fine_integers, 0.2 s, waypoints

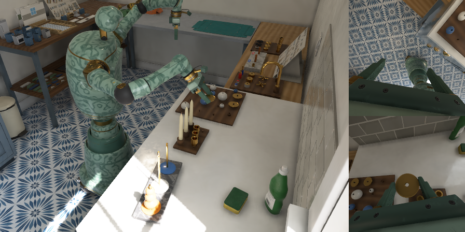R 643 -375 222, 65 -17 -74, -25 -97 0, 58. L 482 306 279, 0 0 -100, 0 -100 0, 110. Base. Camera 490 -1536 945, -1 81 -59, 100 1 1
64342,-37488,22154,28252,-3511,10926,5826,48189,30619,27902,31406,45,35,11000,0,0,0

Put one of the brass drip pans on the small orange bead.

61206,-41813,22850,28122,-3919,10780,5554,48205,30639,27895,31414,45,52,11000,0,2,-1
